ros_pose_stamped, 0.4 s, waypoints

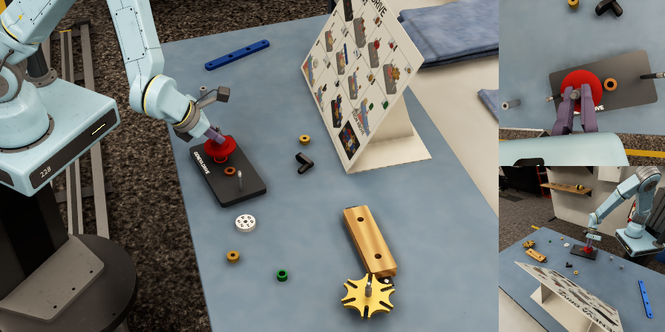R 555 145 84, 36 50 -78, 81 -58 0, 11. Camera 1344 -786 1064, -46 60 -66, 83 56 -7
pose: {position: {x: 0.5546, y: 0.1451, z: 0.0838}, orientation: {x: -0.840, y: -0.432, z: -0.292, w: 0.150}}
gripper: {position: 0.0106}

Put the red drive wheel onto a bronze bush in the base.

pose: {position: {x: 0.5521, y: 0.1447, z: 0.0787}, orientation: {x: -0.840, y: -0.432, z: -0.292, w: 0.151}}
gripper: {position: 0.0004}
